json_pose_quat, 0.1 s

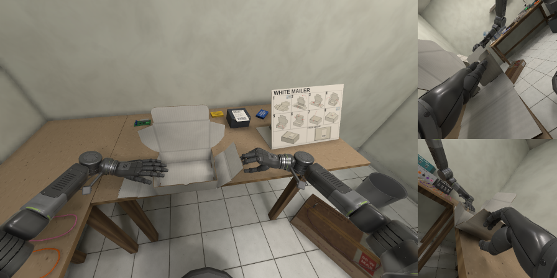R 465 -229 847, 22 73 -64, 18 62 76, 34, tips 15 23 125, 24 71 126, 6 71 125, -10 40 66, -22 39 60. L 503 169 783, -2 -48 -87, 14 87 -48, 29, tips 55 -104 74, 28 -142 97, 4 -153 102, -18 -145 97, -40 -122 85. Base. Head -10 38. Camera 112 -16 1349, 73 -13 -67, -17 -99 1
{"right": {"position": [0.465, -0.229, 0.847], "rotation": [0.061, 0.131, 0.897, 0.417], "gripper": 0.034, "thumb": [0.015, 0.023, 0.125], "index": [0.024, 0.071, 0.126], "middle": [0.006, 0.071, 0.125], "ring": [-0.010, 0.040, 0.066], "little": [-0.022, 0.039, 0.060]}, "left": {"position": [0.503, 0.169, 0.783], "rotation": [0.009, 0.068, 0.966, -0.250], "gripper": 0.029, "thumb": [0.055, -0.104, 0.074], "index": [0.028, -0.142, 0.097], "middle": [0.004, -0.153, 0.102], "ring": [-0.018, -0.145, 0.097], "little": [-0.040, -0.122, 0.085]}, "base": [0.000, 0.000, 0.000], "head": [-0.170, 0.659]}

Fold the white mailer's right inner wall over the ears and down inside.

{"right": {"position": [0.472, -0.206, 0.871], "rotation": [0.050, 0.113, 0.905, 0.407], "index": [0.024, 0.071, 0.125], "middle": [0.006, 0.072, 0.125], "little": [-0.021, 0.039, 0.059]}, "left": {"position": [0.501, 0.170, 0.771], "rotation": [0.000, 0.065, 0.970, -0.233], "gripper": 0.026, "thumb": [0.056, -0.104, 0.074], "index": [0.031, -0.137, 0.103], "little": [-0.044, -0.116, 0.091]}, "head": [-0.169, 0.659]}
